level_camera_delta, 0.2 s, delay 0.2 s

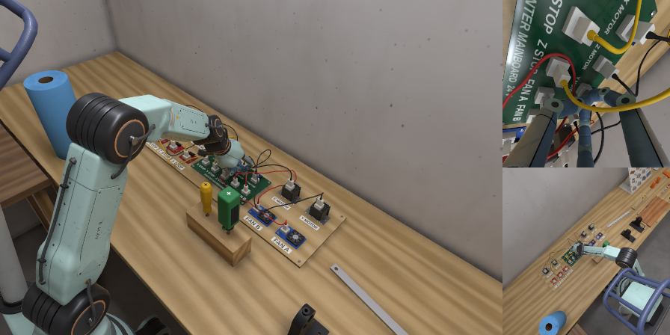R -1 768 814, 39 85 35, 56 -52 65, 5, tips 0 0 142, 14 5 145, -14 5 144. Base. Camera 1679, 3 69 73, 100 -4 0

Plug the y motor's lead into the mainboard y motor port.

R499503500502500498495t500509494i480492488m519492489 B500500500
